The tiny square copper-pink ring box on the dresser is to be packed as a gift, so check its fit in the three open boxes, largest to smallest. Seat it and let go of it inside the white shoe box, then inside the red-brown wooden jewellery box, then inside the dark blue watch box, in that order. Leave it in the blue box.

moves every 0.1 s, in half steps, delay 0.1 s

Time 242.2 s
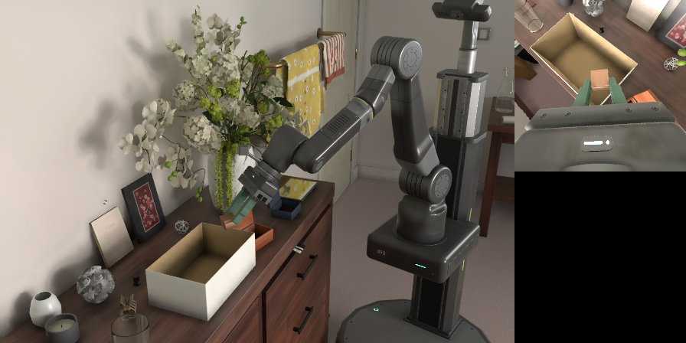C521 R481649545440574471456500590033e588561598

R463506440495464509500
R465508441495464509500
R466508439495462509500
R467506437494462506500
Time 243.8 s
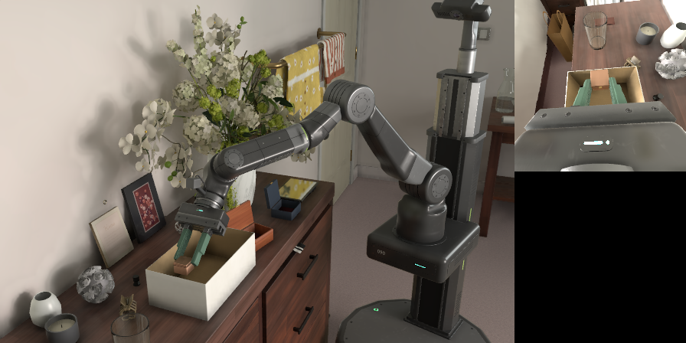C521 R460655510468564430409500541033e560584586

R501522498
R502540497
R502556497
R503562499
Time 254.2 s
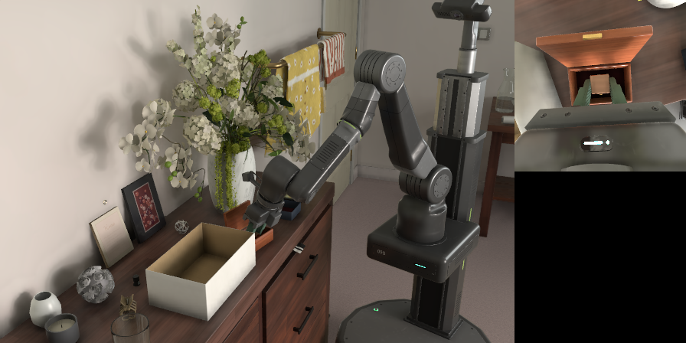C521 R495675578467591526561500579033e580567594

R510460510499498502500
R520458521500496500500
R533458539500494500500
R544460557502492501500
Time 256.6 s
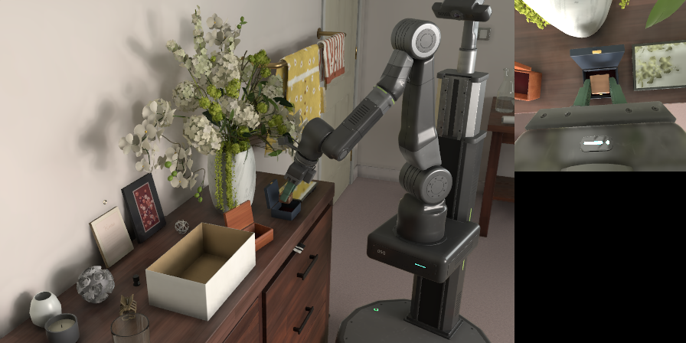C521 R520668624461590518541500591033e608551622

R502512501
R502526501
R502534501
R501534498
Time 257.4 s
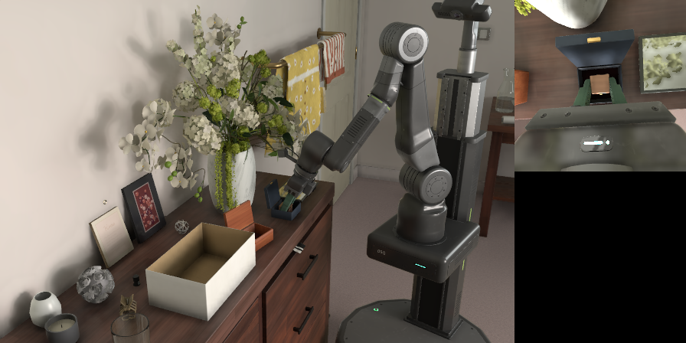C521 R521678624461591517542501591043e600553620

R502500501500500500500
hold
hold
hold
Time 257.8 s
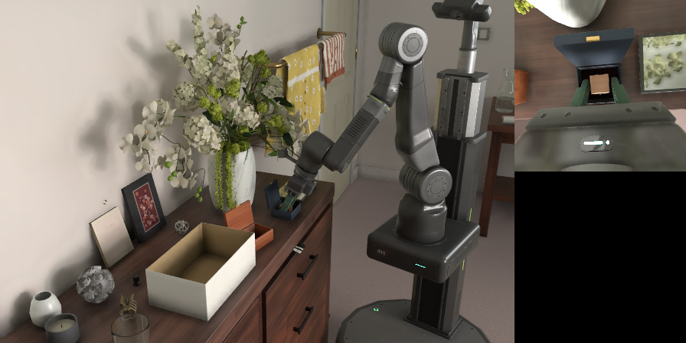C521 R521678624462591517542500591041e599553620

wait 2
R503484499
R508468498500500500540
R516452495500498500540
R527442497500500500540
R545434502500500500540
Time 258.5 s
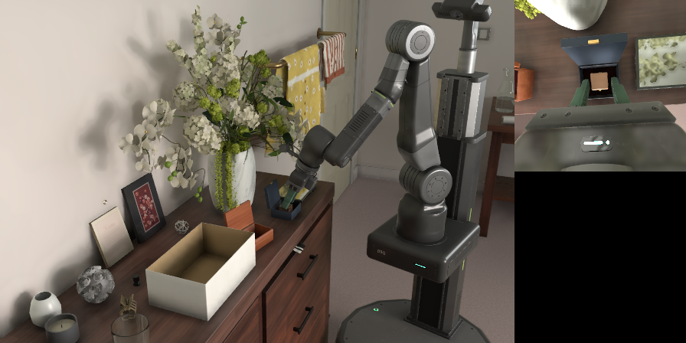C521 R523670624461591517541500591047e611551623

R561432507502500501540
R565434507502500501531
R559440506
R544454504
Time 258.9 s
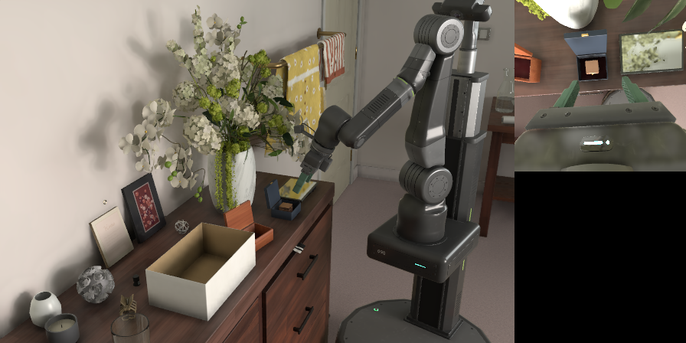C521 R535656625461590517541500591095e633550632

R528470504
R512486502
hold
hold
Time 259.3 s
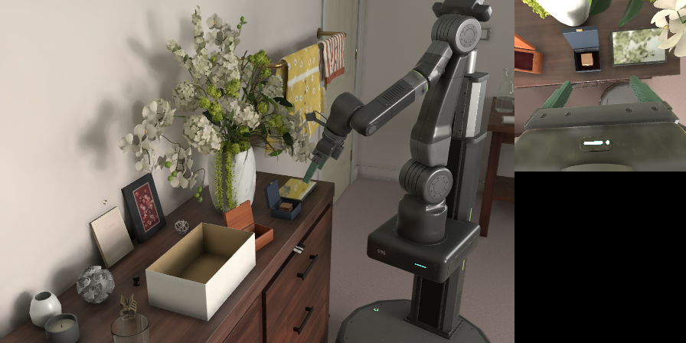C521 R541650626461590517541500591110e640550635

hold
hold
hold
hold
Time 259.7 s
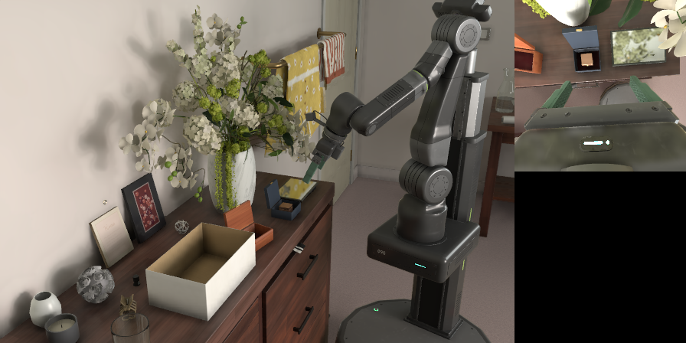C521 R541650626461590518541500591110e639550635

hold
hold
hold
hold
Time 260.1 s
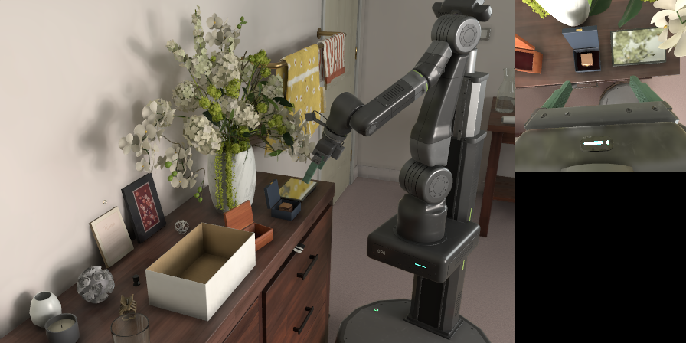C521 R541650626461590518541500591110e639550635

done
